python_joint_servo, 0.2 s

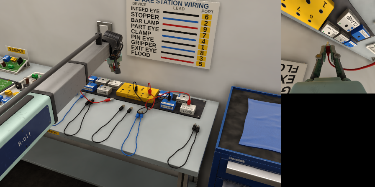R joints -6 91 191 191 13 -60 -38, 996 138 130, 48 24 -84, -61 78 -13, 13. Torso joints 684. Base. Camera -130 -475 753, 79 33 -52, 39 -92 1
arm.servo_j([-0.100, 1.580, 0.191, 0.191, 0.219, -1.054, -0.662])
arm.gripper.move(0.013)
torso.move(0.684)
base.move(0.000, 0.000, 0.000)

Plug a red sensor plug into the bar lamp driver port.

arm.servo_j([-0.105, 1.547, 0.204, 0.204, 0.220, -1.061, -0.458])
arm.gripper.move(0.000)
